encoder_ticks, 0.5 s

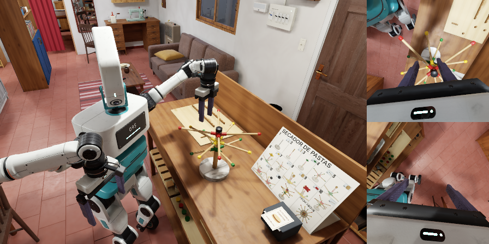R joints 0 116 31 122 -51 99 -137, 295 -327 291, 0 0 -100, 0 -100 0, 128. L joints 134 49 -99 96 122 -111 -140, 397 258 352, 1 1 -100, 20 98 1, 60. Torso joints 379. Base. Camera 737 -622 949, -39 73 -56, 88 47 1
2044,3369,2405,3435,1465,3177,485,128,3575,2603,924,3146,3432,787,450,60,379,0,0,2048

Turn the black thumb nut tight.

2043,3369,2405,3434,1465,3176,484,128,3709,2679,902,3316,3566,781,849,64,379,0,0,2048
